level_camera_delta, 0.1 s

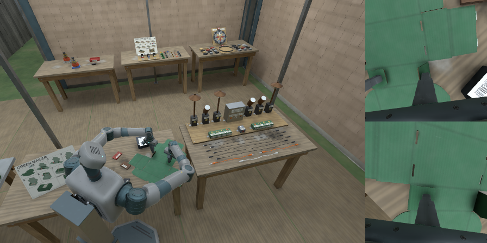R -141 1453 1117, -19 98 9, -87 -21 44, 0. L -300 1406 1195, 5 100 -3, -89 6 45, 0. Base. Camera 1474, -1 65 76, 100 1 0

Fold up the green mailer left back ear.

R500504500500500500500 L525526487494500489501 B500500500
